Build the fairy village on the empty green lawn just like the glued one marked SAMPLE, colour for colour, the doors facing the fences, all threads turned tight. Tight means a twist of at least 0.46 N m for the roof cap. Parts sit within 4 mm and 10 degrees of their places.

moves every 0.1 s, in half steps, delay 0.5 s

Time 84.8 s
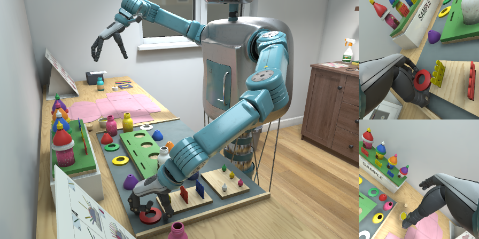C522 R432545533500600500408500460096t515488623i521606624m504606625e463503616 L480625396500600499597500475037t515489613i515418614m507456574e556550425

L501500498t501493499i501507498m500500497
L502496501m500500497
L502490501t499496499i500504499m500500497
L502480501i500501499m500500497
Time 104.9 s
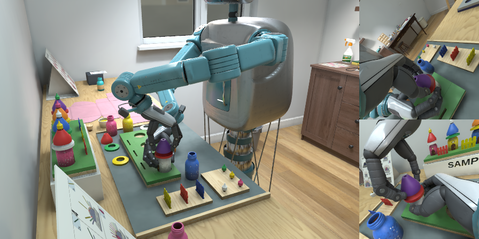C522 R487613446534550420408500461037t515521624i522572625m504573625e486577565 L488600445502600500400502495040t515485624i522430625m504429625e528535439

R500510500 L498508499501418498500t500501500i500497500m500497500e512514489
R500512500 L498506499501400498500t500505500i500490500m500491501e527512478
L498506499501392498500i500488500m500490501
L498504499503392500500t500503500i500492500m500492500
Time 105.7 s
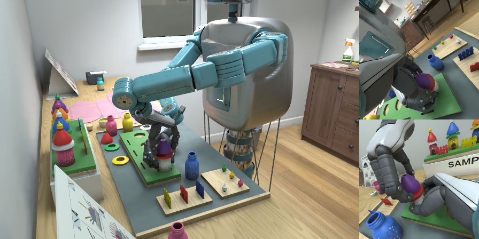C522 R487614446534550420408499460036t517521624i522572625m504573625e487577564 L488601445503600501431503428057t516492625i521420626m504420626e534539435

L499500502500390503500
L499498502502394504500
L500498500502406504500e580478486
L499498502500416503500
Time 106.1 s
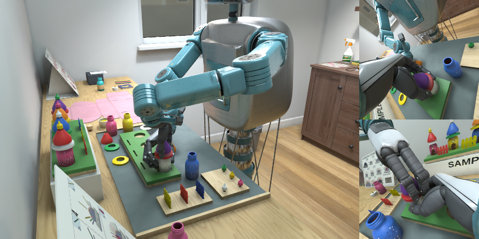C522 R487614446534550420408499460036t517521624i522572625m504573625e487577564 L488602445501600503502503400059t516491625i521417626m504417625e552539425

L500500503500424503500
L499500504500432503500
L499500504502436501500
L497500503502434501500
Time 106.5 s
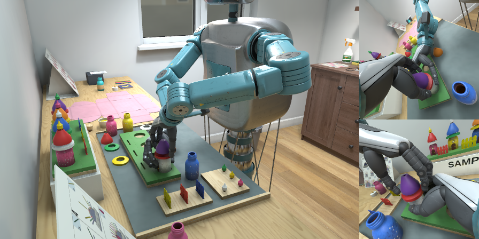C522 R487614446534550420408499460036t517521624i522572625m504573625e486577565 L488602446498600502569503428059t516490625i521417626m504416625e571536420

L497500500502430501500
Rt500532490i498480494m501490497 L497500497502426501500
L496500499500422503500
L496500499500410503500
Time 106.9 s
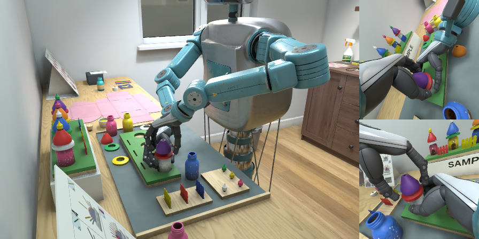C522 R487614446534550420408499460036t517521624i522572625m504573625e486577564 L488602446496600500595504471059t516490625i521417626m504416625e578533419

L496500499499396502500
L494500498500390500500e397514520
L494500498500394500500
L497500497500412500500
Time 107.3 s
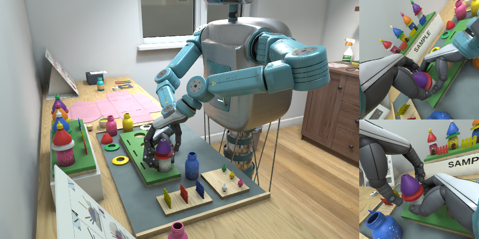C522 R487614446534550420408499460036t517521624i522572625m505573624e486577564 L487602446496600498597504522059t516490625i521417626m504416625e576535419

L500502500498434499500
L500502500498464499500
hold
L500502497500498500500
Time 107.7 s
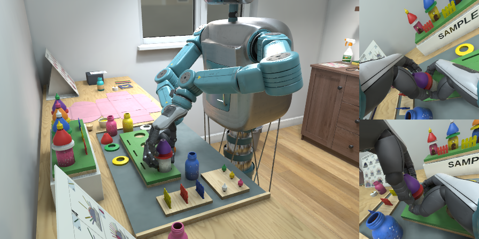C522 R487614446534550420408499460036t517521624i522572625m505573624e487577564 L486601446497600496557505582059t516490625i521417626m504416625e558538423

hold
Lm500501500
Lt500494500i500506500m500506500
L498500496t500488500i500511500m500512500
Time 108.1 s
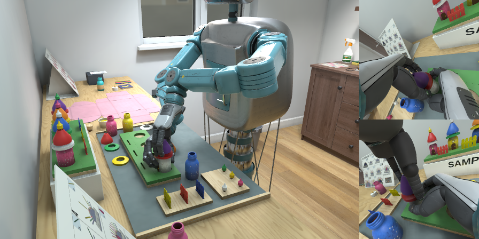C522 R487614446534550420408499460036t517521624i522572625m505573624e487577564 L486601446498600495529506595059t516490625i521417626m504416625e549541426

Lt500488500i500511500m500512500
Lt500490500i500506500m500500499
L499502502501500498500t500495499i499505499m500502499
Lt501483496i499513497m500506498
Lt502472492i499521494m500512497
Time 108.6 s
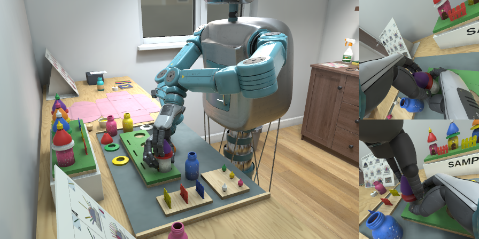C522 R487614446534550420408499460036t517521624i522572625m505573624e487577564 L486601446498600495529506595048t516485625i521422626m504422625e549541426

L500500500t503471491i499521494
Rt499532490 Lt502476493i499518495m501510497
Lt502475493i499518495
L500500500500514500500t503472492i499520495m501511497e511490493
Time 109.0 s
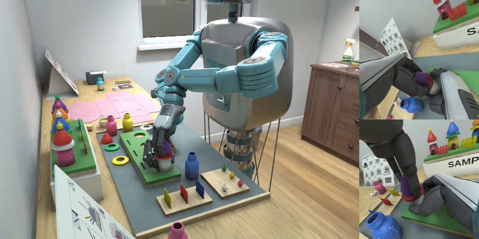C522 R487614446534550420408499460036t517521624i522572625m505573624e487577564 L486601445498600495529505596041t515481625i521426626m504424625e549541426

L500500500500538500500
L503500500500566500500
L503500500500592500500t502472491
L503500500500606500500e606482474
L503500500502610501500
L503500500502600501500
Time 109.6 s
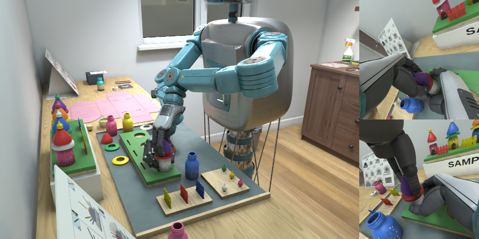C522 R487614446534550420408499460036t516521624i522572625m505573624e486577564 L486601446498600495536505593039t516480624i521426625m504425625e552539425

L503500500502588501500e551482496
L501500498503578500500
L501500498503570500500
L501500498502566501500t500472492i500521494
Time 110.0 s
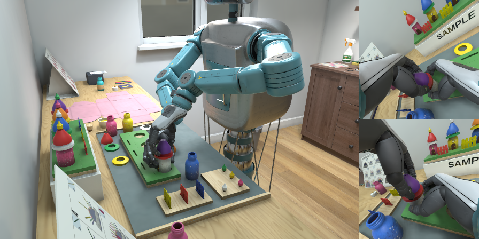C522 R487614446534550420408499460036t516521624i522572625m505573624e487577564 L487602446497600497585505552039t517480624i521426625m504425625e571536420

L500500497500564500500
L500500497500564500500e479494500
L500500497500568500500
L500500497500574500500
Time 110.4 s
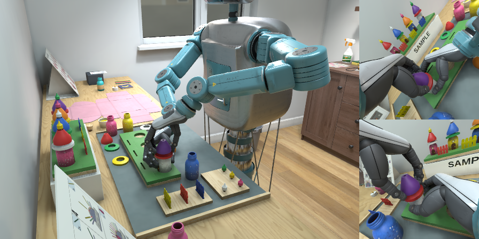C522 R487614446534550420408500460036t516521624i522572625m505573624e487577564 L487602446496600501600504493039t516480624i521426625m504425625e578533419

L498500499500580500500
L498500499500592500500e426516513
L498500499501598498500
L498500499503588500500
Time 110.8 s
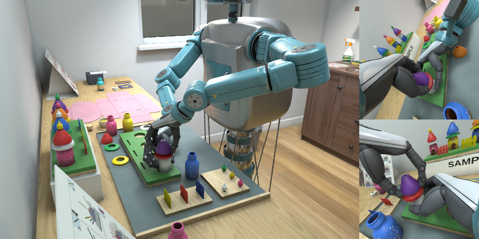C522 R487614446534550420408500460036t517521624i522572625m505573624e486577564 L488602446496600503586505450039t516480624i522427625m504425625e575533419

L500500500501570498500
L500500500500558500500e439500522
L500500500498554499500
L497500500498552499500
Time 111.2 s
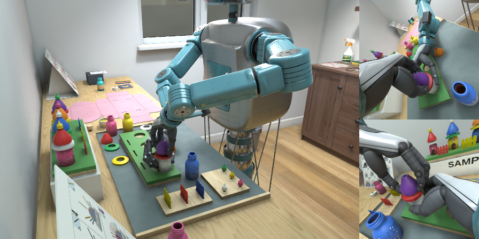C522 R487614446534550420408499461036t517521624i521572625m505573624e487577564 L488602445498600504543505410039t516480624i522427625m504425625e561536422

L497500500498552499500
L500500500500552500500
L500500500500552497500
L500500500500554497500
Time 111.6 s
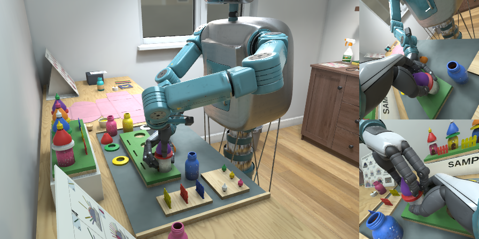C522 R487614446534550420408500460036t517521624i521572625m505573624e487577564 L488602445500600506495506400039t515480624i522427625m504425625e548537426

L500500500498554499500e456496531
Rt498532490i499480495m500491498 L500502500498552499500
L500502500498548499500
L498502499498538499500t493471491i499519495m501507498
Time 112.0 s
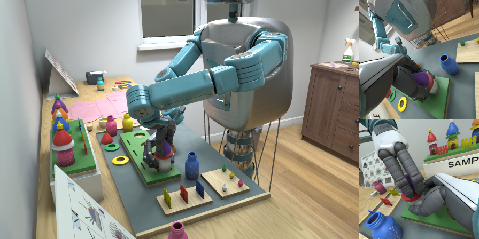C522 R487614446534550420408499461036t517521624i521572625m505573624e487577564 L487602445502600505460505408039t518480624i522427625m504426625e538539432

L498502499498526499500
R500500500500500500500 L500500500500500500500
Lt489472491m501507498
hold
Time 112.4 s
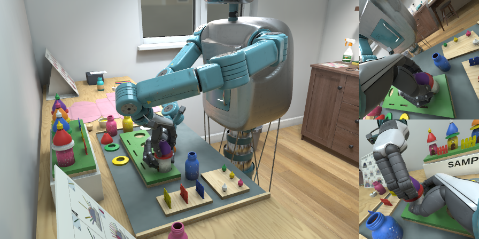C522 R487614446533550420408499461037t517521624i521572625m505573624e487577564 L487602445504600504431505428038t522480624i522427625m504427625e531538437

L500502500
hold
Rt497532490i499481495 Lt490472491m501508498
L500502500500508500500
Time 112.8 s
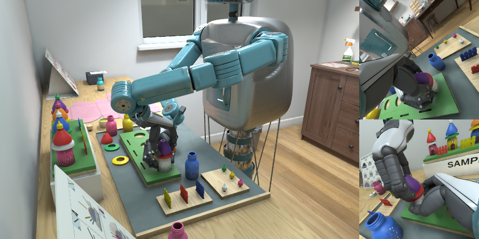C522 R486613446532550419407499462037t517521624i521572625m505573624e487578564 L487602445504600503425505434037t522480624i521427625m504427625e531538438

L499502502500516500500t489472491
L499502502500516500500
hold
Lt488472491
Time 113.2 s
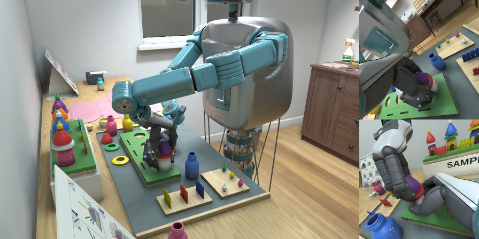C522 R486613446532550419407499462037t517520624i521572625m505573624e487578564 L487602444504600503425505434038t521480624i521427625m504427625e530539438

hold
Lt487472491
Rt497522494i500487497m500494498 L499502502500500500500t494481495i500513497m501506498
Rt499505499i500497500m500499500 L500500500500486500500t498496500i500503500m500502500
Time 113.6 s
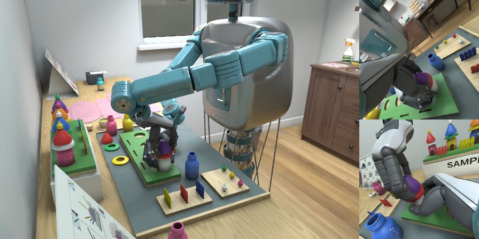C522 R486613446532550419407499463037t517520624i521572625m505573624e487578564 L487602444504600503421505439038t521480624i521427625m503427625e530538439

Rt500499500i500501500m500501500 L500500500503474500500t500501500i500499500m500499500
Rt500499500i500501500m500501500 L500500500503474500500t500501500i500498500
Rt500499500i500502500m500502500 L498500499500482500500t500501500i500498500m500498500
R500496500t500498500i500502500m500503500 L498500499500490500500t500502500i500498500m500498500
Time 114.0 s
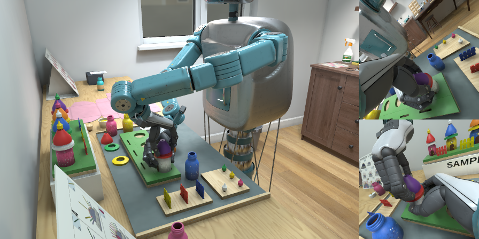C522 R486613446532550419407499463037t517520624i521572625m505573624e487578564 L487602444504600503421505439038t520480624i521427625m503426625e530538438

R499492502t499492500i500507500m500508501 L500498500t499507500i500494500m500493500
R499492502t499489500i500511500m500511501 L500496500500500500500t497509500i500491500m500491500
R500494500t499492500i500508500m500508501 L501486498t496507500m501494500
Rm500503500 L503462500i500497500e506474492
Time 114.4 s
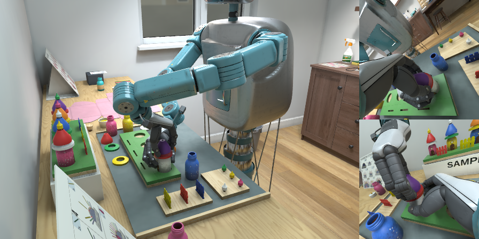C522 R486614446533550420408499462041t517518624i521574625m504574624e487577565 L487602445504600504432506427042t520482624i521425625m503425625e532539436

R500498500i500501500 L513448498499494502500t498501500
R497498503t499500500 L543466492497482503500
R495494512 L574496487497470503500t499500500
R488482529 L587518487497464503500
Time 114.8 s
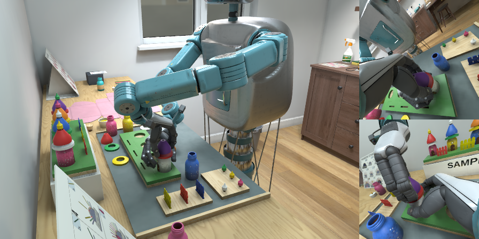C522 R486612446533550420408499461058t516510625i521583625m504584625e486577565 L487601445504600504434506425057t518489624i521418625m503417625e533539436

R479470550502500501500e453484549 L580524489497466503500
R470460569506500502500e438468560 L563520493497474500500
R468458578513500506500e433454564 L544514495498482499500
R468464578523500509500e436438553 L523508498
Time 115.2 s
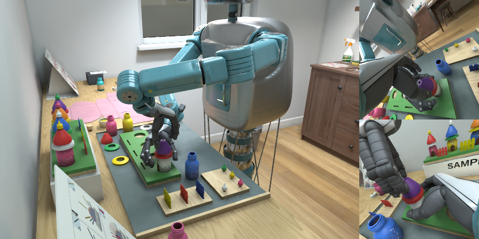C522 R486612447533550420408499461062t515508625i521585625m504585625e485577566 L493594444502600503440503420060t516491624i521416625m504416625e545534428

R469470573532498512500 L507504498
R470474572537498513500
R470476572537500515500
R472474570537500515500e465422526
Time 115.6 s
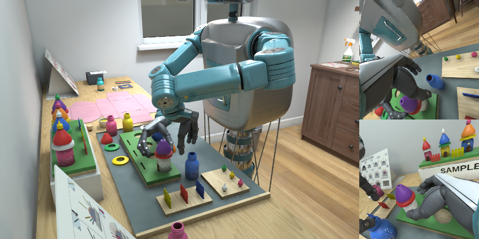C522 R481605458532552421408499462062t515508625i521585625m504585625e474571577 L508598441500600500459500409060t515491624i521416625m504416625e563534421

R472474570537500515500e471420522
R472476570537500513500e478426523
R472476570537500513500e483432523
R470474569537498515500e488436521
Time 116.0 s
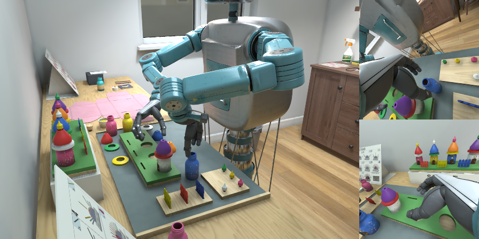C522 R475600474527571434408499462062t515508625i521585625m504585625e464557585 L509598441500600500461500408060t515491624i521416625m504416625e564535421

R470476569537498515500e492440519
R470476569538500514500e496442515
R472478570537502513500e497446516
R473478566534500513500
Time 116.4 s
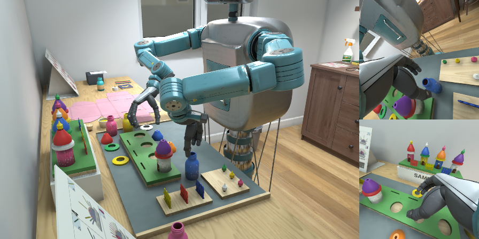C522 R469595489518587454408499462062t515508625i521585625m504585625e459542590 L509598441500600500461501408060t515491624i521416625m504416625e564535421

R476480559531500513500
R480484546525500511500
R487490531518500507500
R493496515
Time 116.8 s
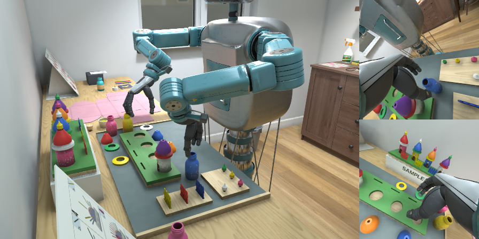C522 R462590505509597478408499461062t515508625i521585625m504585625e457531594 L509598441500600500461500408060t515491624i521416625m504416625e564535421

hold
R500500500
hold
Li500499500m500499500
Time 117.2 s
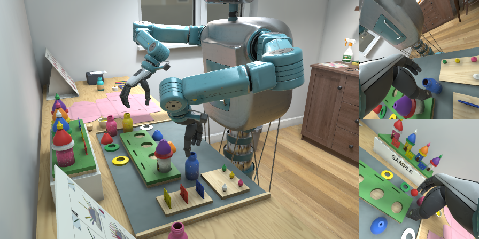C522 R457587517500600497408499461062t515508625i521585625m504585625e458525597 L509598441500600500461500408060t515491624i521416625m504416625e564535421

L500514500499498502500
L502534501499496502500m500499500
L502552501
L500562500502498501500e492516504
L499556502
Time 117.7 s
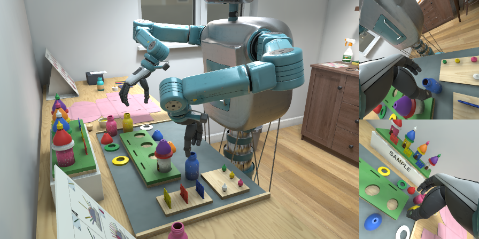C522 R457587518500600499408499461062t515508625i521585625m504585625e458524597 L509598441500600500461500408060t515491624i521416625m504416625e564535421

L500544500
L500526500
L500510500
hold
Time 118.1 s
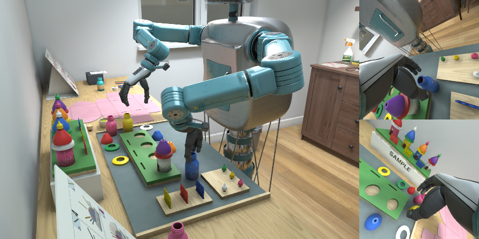C522 R457587518500600499408499461062t515508625i521585625m504585625e458524597 L510608441500600500463500407061t515491624i521415625m504415625e563538421

hold
Lt500499500i500501500m500501500
Lt500493500i500507500m500507500
Lt500488500i500512500m500512500
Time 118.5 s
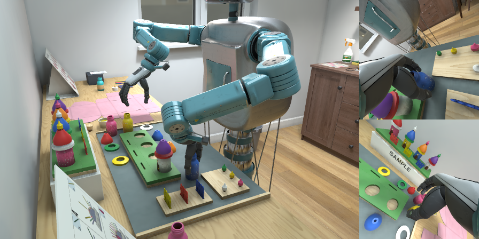C522 R457587518500600499408499461062t515508625i521585625m504585625e458524597 L509614441499600500463500407061t515491624i521415625m504415625e561540422

Lt500488500i500512500m500512500
Lt500490500i500507500m500510500
Lt500502500i499500500m500502500
Lt500493498i500506499m500502499
Lt501480495i500514497m500506498
Lt502468490i500520494m500510496
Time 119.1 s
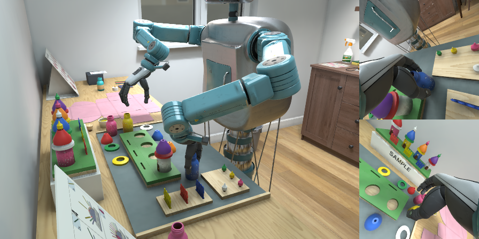C522 R457587518500600499408499461062t515508625i521585625m504585625e458524597 L509614441499600500463500407044t515483625i521424625m504424625e562540422

L500480500i499520494
L500452500498498499500t503468490i498522494m500512496
L497422503500492500500
L495404506500482500500m501512497
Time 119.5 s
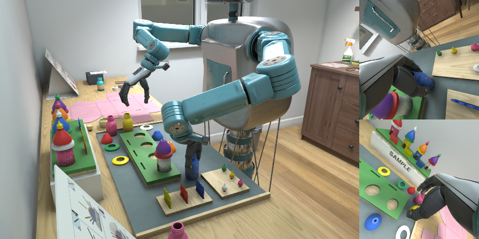C522 R457587518500600499408499461062t515508625i521585625m504585625e458524597 L509614441499600500463500407039t515481624i521427625m504427625e562540422

L487402512500464500500t503469491i500521494e532462493
L477412517500446500500t503470491i500520494m501511497e539466494
L473436522502432501500t503472492i499519495m501510497e539480494
L472460524502424501500t503473492i499517495e541488495
